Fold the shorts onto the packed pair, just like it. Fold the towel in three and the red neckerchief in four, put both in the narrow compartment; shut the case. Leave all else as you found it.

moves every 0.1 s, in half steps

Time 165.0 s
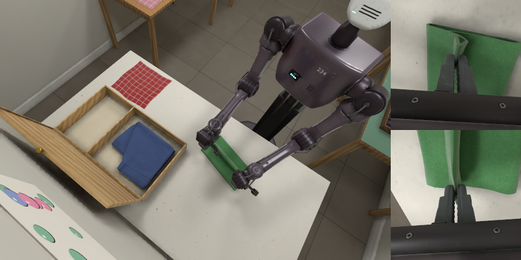C565 R551790364535589529430545444004e590726417 L591790314535589528430545444004e649725345

R483530485505500494500 L483528485505500494500
R487524489503500495500 L486524488504500495500
R491516496502500496500 L492518494
R496510498 L498508499501500498500
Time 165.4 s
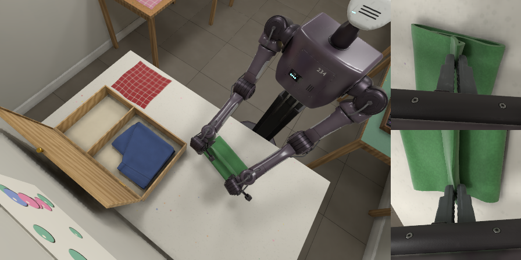C565 R548796361539587531432550446004e583720410 L587796311539587531432549446004e640719339

L502502501
hold
hold
R501498503501500498500
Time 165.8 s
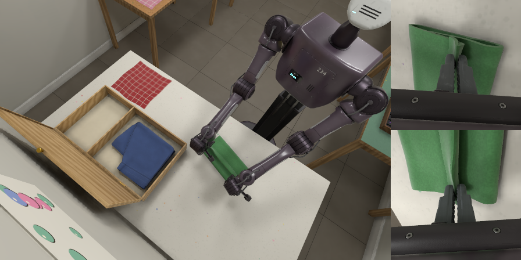C565 R548797360538587531432549446004e582720409 L587797311539587531432550446004e639718338

hold
hold
hold
hold
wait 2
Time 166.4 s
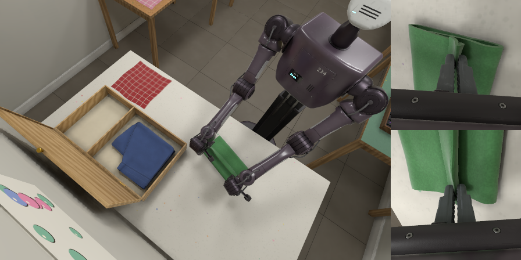C565 R548797360539587531433550446004e582719409 L587797311539587531432550446004e639718338

L503496504
hold
hold
L504498502
R503496504500500500508 L504498502500500500508
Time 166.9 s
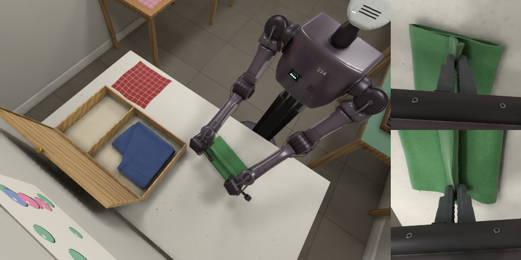C565 R548797360539587531433550446004e582719409 L587797311539587531432550446004e640718338

R503496504499500502500
R501496503498500504510 L504496502498500504510
R502496501495500506506 L502496501495500506506
R500496500494500508505 L500496500494500508507
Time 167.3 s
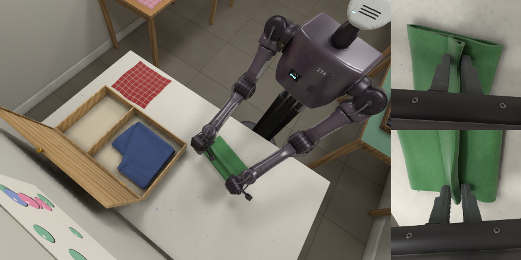C565 R548796360536589529431546444014e584721411 L587796310536589528431546444014e642720340

R498496499493500510500 L498494499493500510500
R495496497490502511514 L497496496492500512514
R493498496490502511500 L495498496490500511500
R494498495492500512525 L494498495490500511524
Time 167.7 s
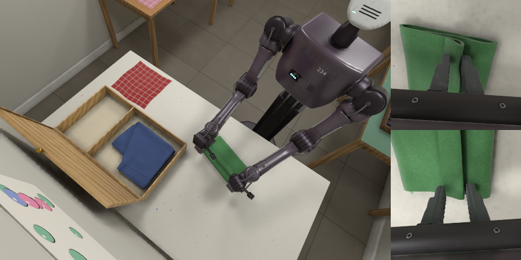C565 R546796359528593522427536442034e587724415 L586796310528593522427536442022e646723343

R494498495491500513500 L492498494491500513500
R490498493489500513508 L493498492491500513516
R492498494489500513500 L493498492489500513500
R489498490488500514500 L488500492488500514500
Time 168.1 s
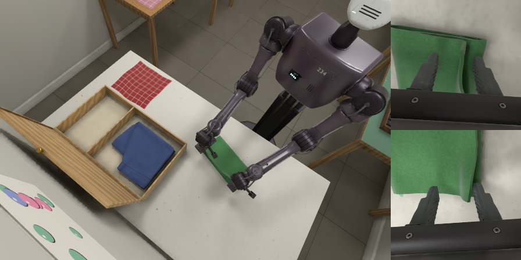C565 R544796357519597515424524440045e589726418 L584796307519597515424524439045e650726345

R487500489488500516500 L487500491488500516500
R484500488488500516500 L486500488488500514500
R482500487489498513500 L482500487489500513500
R478500482490500511500 L478500482490500511500
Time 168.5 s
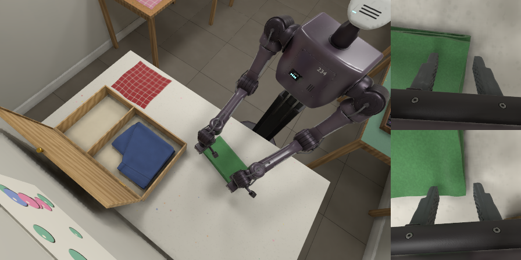C565 R540796354508599506422510438045e591728421 L580796305508599507422510438045e653727345

R472500480494500508500 L473500478494498508500
R469498476496500505500 L470498474495498506500
R469498473496500505500 L468498475496500505500
R475496479 L474496480498502504500
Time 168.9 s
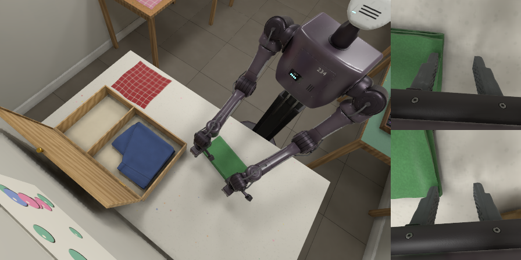C565 R533796349504600503422505438045e587725417 L573796299504600503422505437045e649724342

R486492488498500504500 L486492488498500504500
R496484498496500505500 L495484496496500505500
R503470504496500505500 L502470501
R506460505 L506460505498500504500
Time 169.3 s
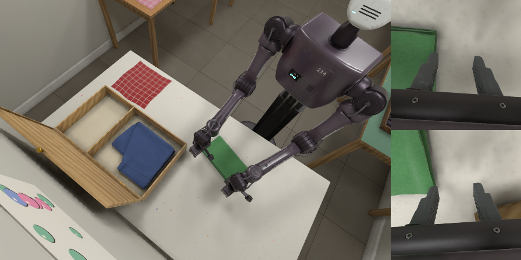C565 R531791347501600501422501438045e587725418 L571791298501600501422502438045e649724341

R506456505499500502500 L508456506498500504500
R506462505499500502500 L506462505
R505472504 L505474504
R505486504 L503484504
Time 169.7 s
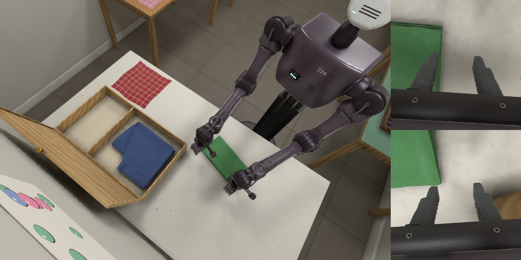C565 R532784348500600500422500438045e588726420 L572784298500600500422500438045e651726343

R503494504
L504498502
hold
hold
R505500512 L507500512
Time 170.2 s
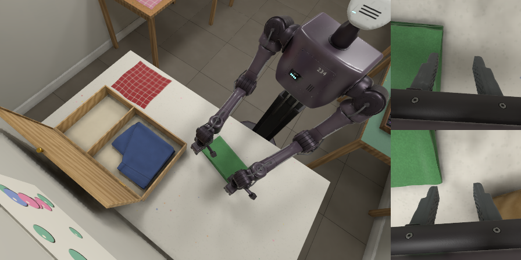C565 R533784348500600500422500437045e588727420 L573784299500600501422501437045e651726343

R514502525 L514502527
R526504546 L526504551
R537506565499498502497 L539504570499498502497
R543508579 L547508586
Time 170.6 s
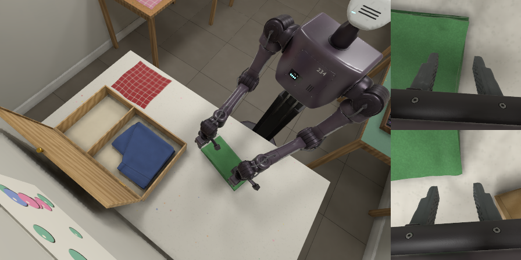C565 R539785360499600500422499437045e594730430 L579785311499600500422499437045e660730350

R547510586 L549508591500498500500
R547512586501498498500 L548510593
R546512583 L547512590501498498497
R543510579500498500500 L545510585
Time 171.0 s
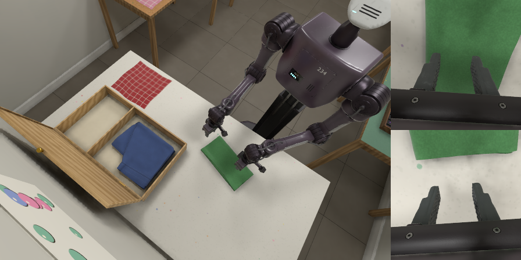C565 R549788379500600499423499436042e607733446 L590788332500600500423500436040e675733358

R539508570 L539508575500498500500
R529506550 L529506554
R517504529 L520504532
R507502512 L509502513
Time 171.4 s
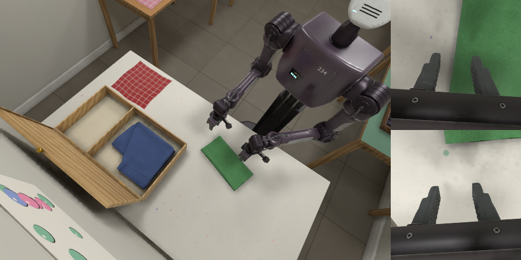C565 R554789388500600499424499436042e615732455 L595789342500600499424499435040e684733359

hold
hold
hold
hold
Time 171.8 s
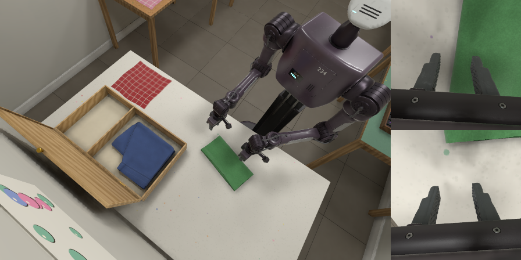C565 R554789388500600500424499436042e615732456 L595789342500600500424500435040e684733360

hold
hold
R502500501
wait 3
B500499500
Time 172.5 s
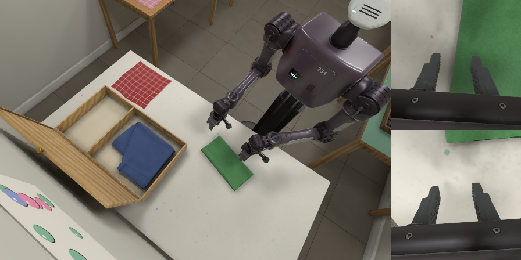C565 R554789389500600500424500436042e615732456 L595789342500600500424500435040e684733360

B500496501
B501490502
B501485503
B501480503
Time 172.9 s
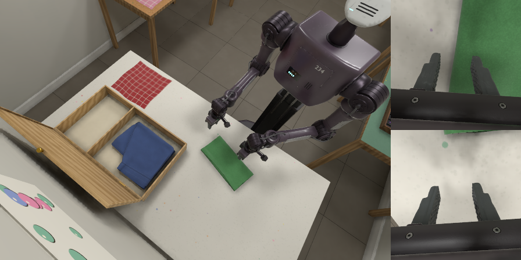C565 R551789391500600500424500435042e612732458 L592789345500600500424500435040e682733363

R498500504 B502475504
B503471505
B503467506
B502462506
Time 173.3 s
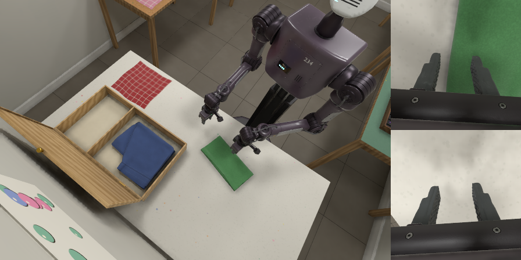C565 R543789398500600500425500434042e603732467 L585789352500600500425500434040e673733372

B503458507
B503455508
B504451508
B504448508
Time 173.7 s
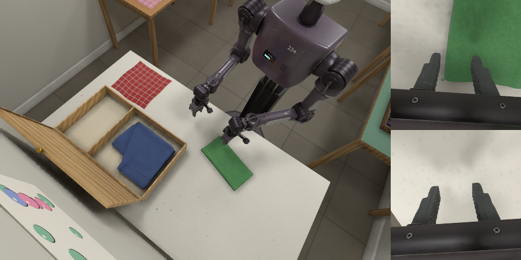C565 R529789410500600500426499432042e587732480 L572789365500600500427500432040e660733387

B504445509
B504442510
B505440511
B505438511
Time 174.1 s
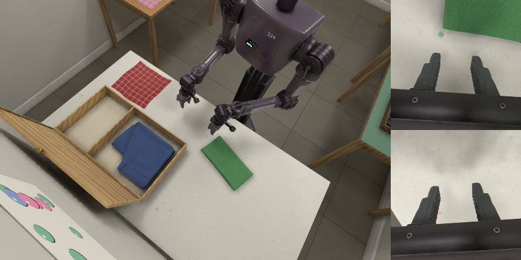C565 R509789426500600500429499430042e567732496 L553789383500600500429500429040e643733405

B505436510
B505435510
B505434511
B505434512
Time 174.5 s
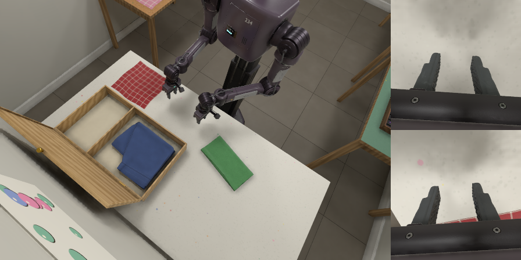C565 R487789442500600500431500427042e543732513 L533789400500600500432500427040e622733425

B505434512
B505434511
B505435511
B505436511
